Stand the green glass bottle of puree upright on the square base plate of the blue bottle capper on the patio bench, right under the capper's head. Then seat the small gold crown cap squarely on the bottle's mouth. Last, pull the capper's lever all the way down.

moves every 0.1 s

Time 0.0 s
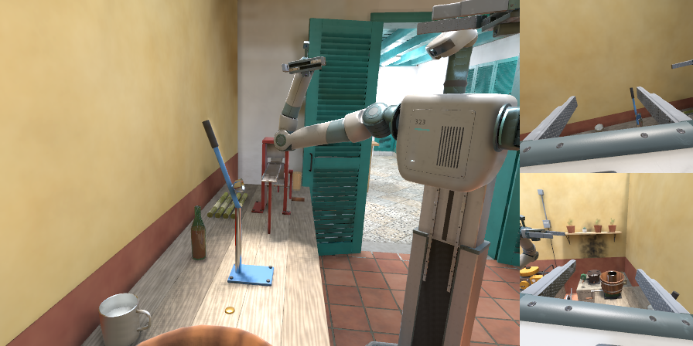C514 R536469540483507402403516518128e530546611 L587459427403508524524499597128e677507350

R502499500500500500460 L502499500
R497502498501501499460
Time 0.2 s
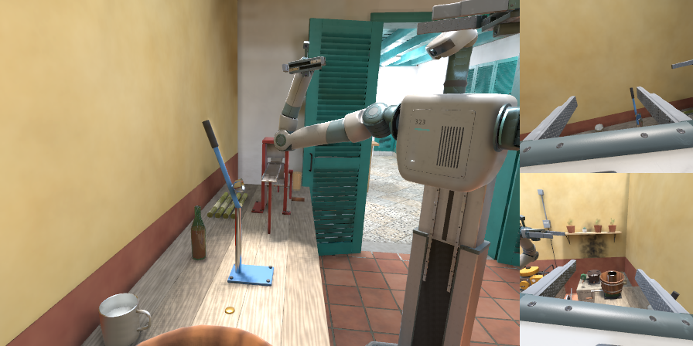C514 R536469540483507402403516518111e530546611 L587459427403508524524499597128e677507350

R488507496502503498460
R476515492504506497468
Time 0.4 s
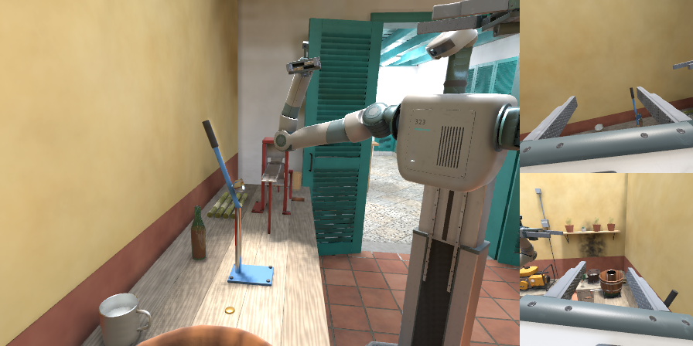C514 R534470539482508402404517520073e530546611 L587459427403508524524499597128e677507350

R464522489506508495500
R454528486508511494500
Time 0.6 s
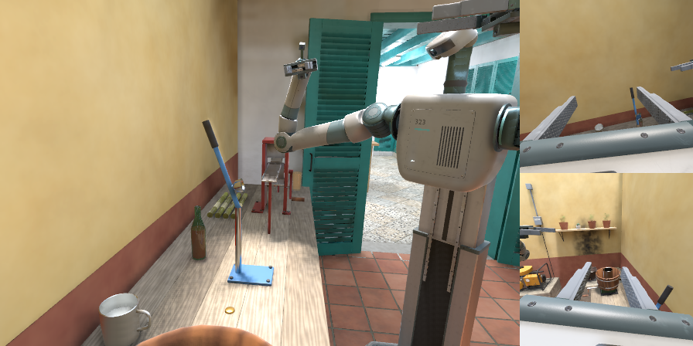C514 R528473537478512403405519524064e531548611 L587459427403508524524499597128e677507350

R446535485509513492500
R442539484510514492500
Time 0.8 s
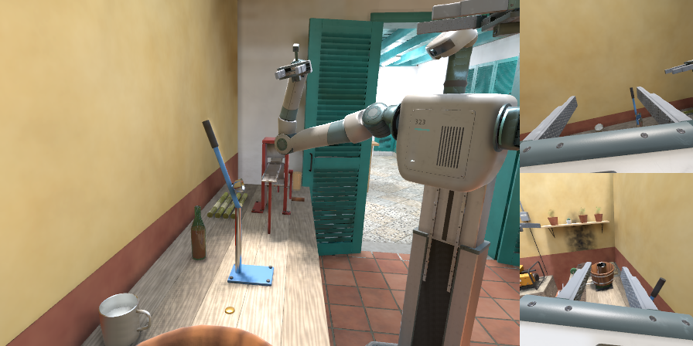C514 R520479534472518406408522532064e531549611 L587459427403508524524499597128e677507350

R440543485510515492500
R440545486511515492500
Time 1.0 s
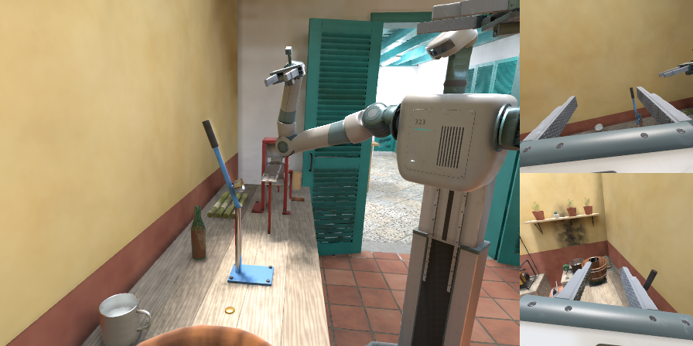C514 R510486532466524409411524540064e532551611 L587459427403508524524499597128e677507350

R440547487511516491500
R442549489511516491500
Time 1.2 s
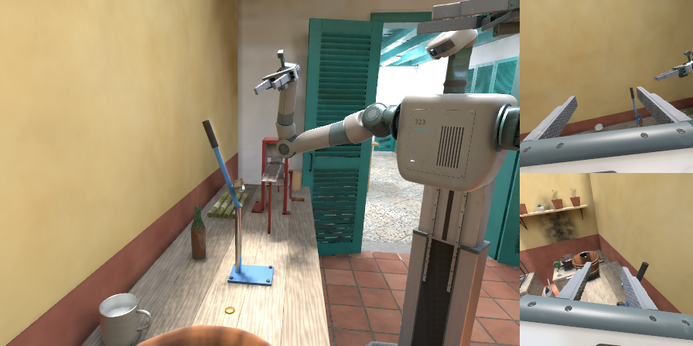C514 R500493529460532414416525548064e533552611 L587459427403508524524499597128e677507350

R443551490511516491500
R445554492511515492500
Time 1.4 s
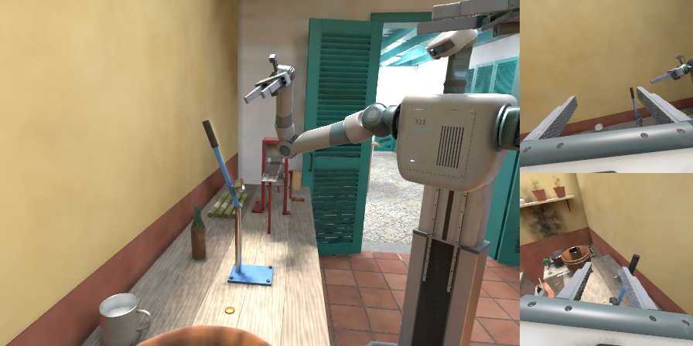C514 R491501528455539420422526556064e534553612 L587459427403508524524499597128e677507350

R447555494510515492500
R450558497510515491500
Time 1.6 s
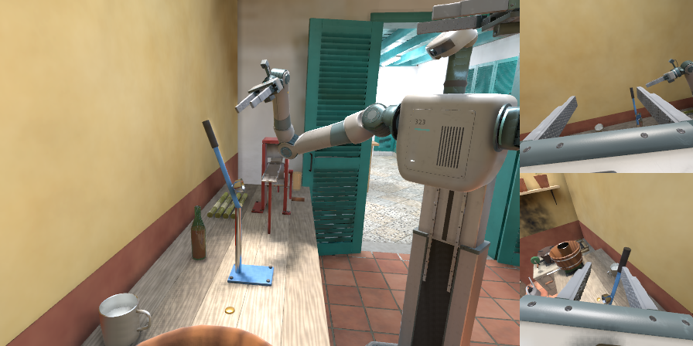C514 R483510526451545425427526564064e535553613 L587459427403508524524499597128e677507350

R453560499510516491500
R457563502511516491500
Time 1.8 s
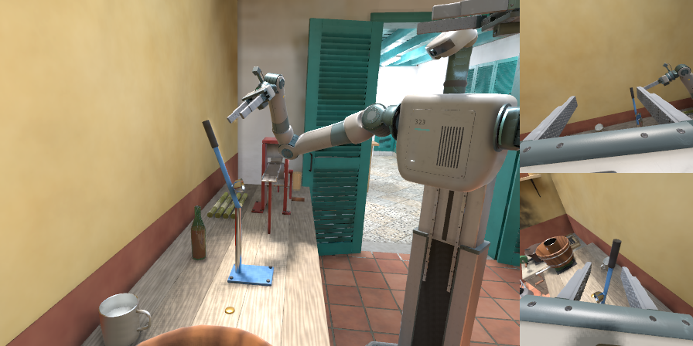C514 R475520526448552432434526571064e535554613 L587459427403508524524499597128e677507350

R461566505511516492500
R466568508511515492500
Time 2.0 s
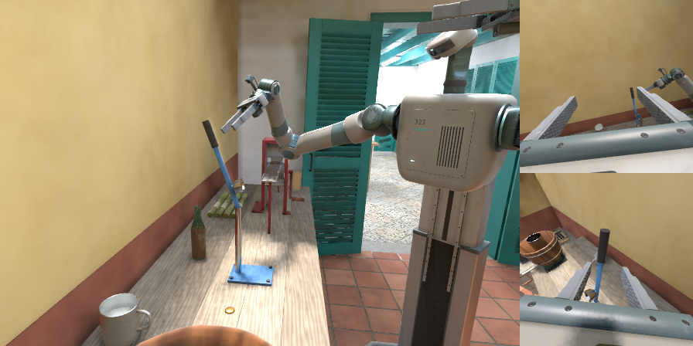C514 R469530527445558440442524577064e536554614 L587459427403508524524499597128e677507350

R470569512511515492500e504511498
R474570514511515491500
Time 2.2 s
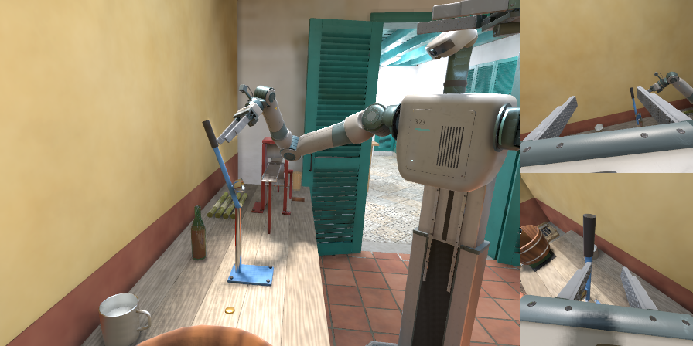C514 R464541528443564448449522583064e537556614 L587459427403508524524499597128e677507350

R477571516511515491500
R479572517511515491500
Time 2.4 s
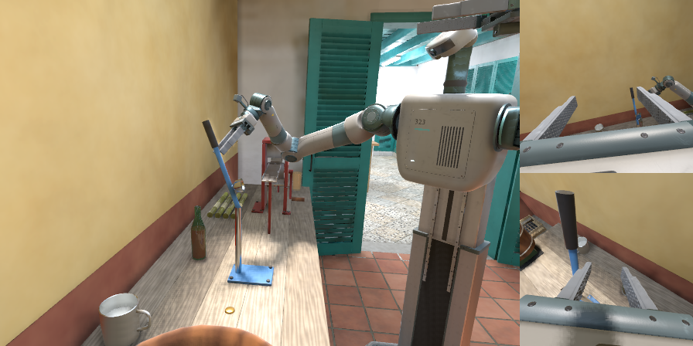C514 R460553531443570457457519588064e538558614 L587459427403508524524499597128e677507350

R480572517511515492500
R480572516511515492500
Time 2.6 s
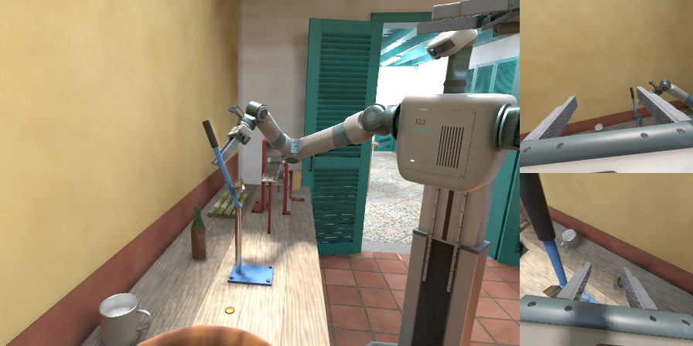C514 R457561533443574463463517591064e538559613 L587459427403508524524499597128e677507350

R479571515511515492500e495516483
R478569514510515492500
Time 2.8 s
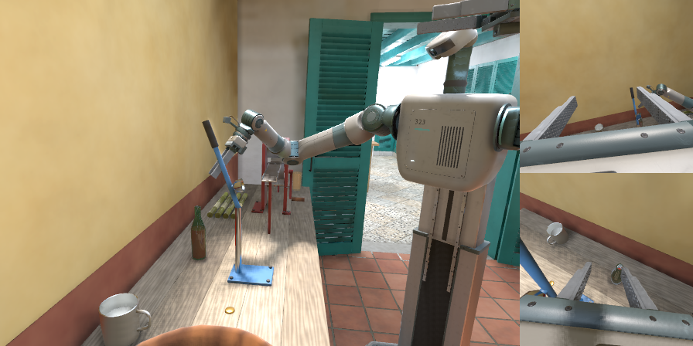C514 R452576536444579475473512596064e538561612 L587459427403508524524499597128e677507350

R477568513510515492500
R478561511509513492500
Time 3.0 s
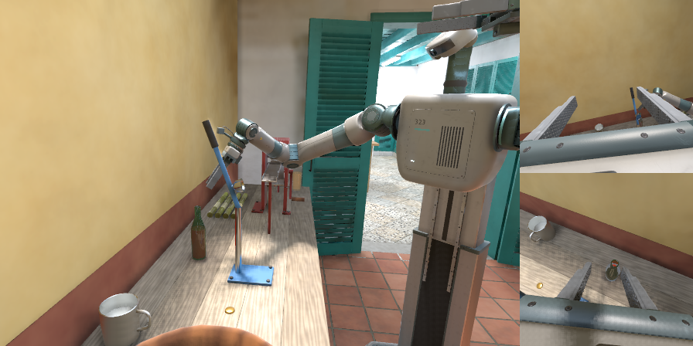C514 R449584537446582481479509597064e537565608 L587459427403508524524499597128e677507350

R481553508509512493500
R484541506507509495500
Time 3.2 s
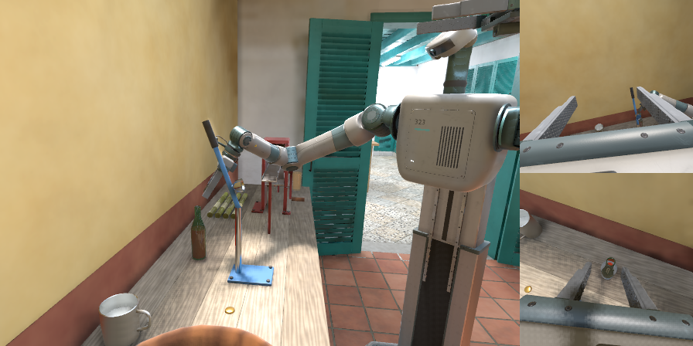C514 R446593539448585489486505599064e535567604 L587459427403508524524499597128e677507350

R488531503506507496500
R492519502
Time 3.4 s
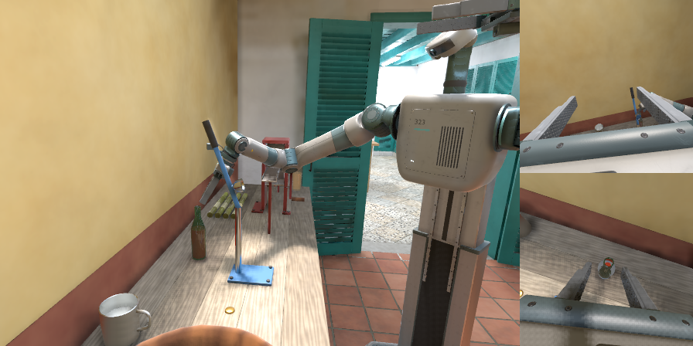C514 R443599539450586494491501600064e534568600 L587459427403508524524499597128e677507350

R497510500502503499500
hold
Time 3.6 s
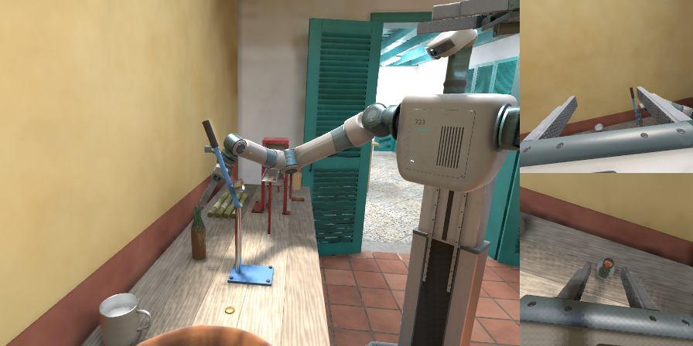C514 R442602539451587497493500600064e533569598 L587459427403508524524499597128e677507350

hold
R501499500500500500500
hold
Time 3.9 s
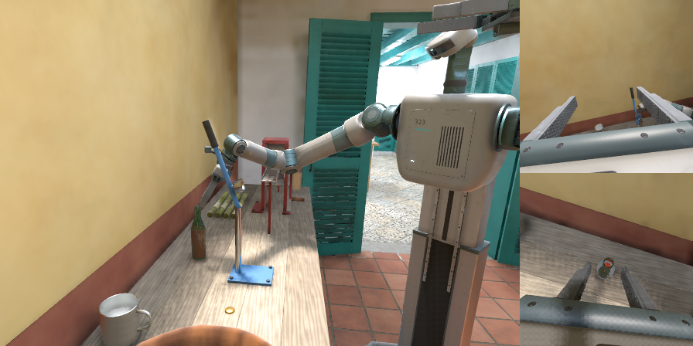C514 R442602539451587497493500600064e533569598 L587459427403508524524499597128e677507350

hold
hold
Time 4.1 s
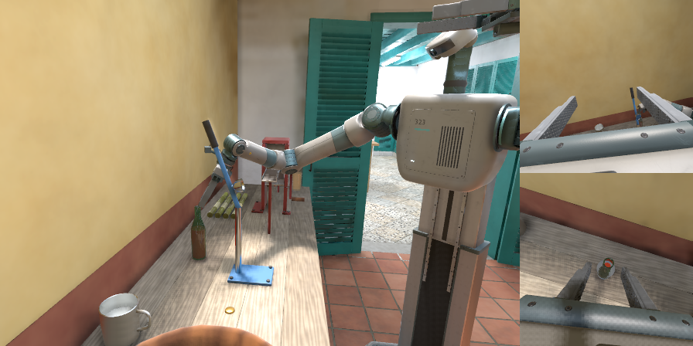C514 R442602539451587497493500600064e533569598 L587459427403508524524499597128e677507350

hold
R502498501
R503497501
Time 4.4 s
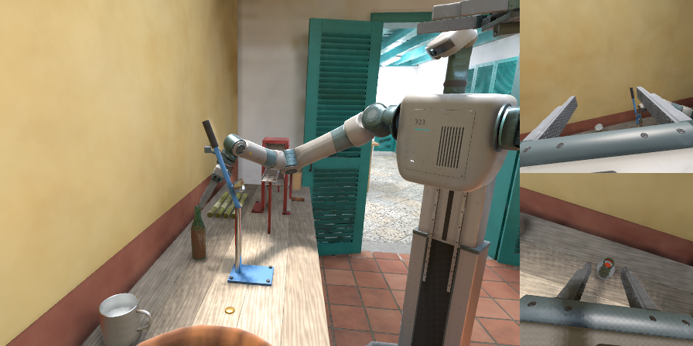C514 R442602539451587497493500600064e533569598 L587459427403508524524499597128e677507350

hold
hold
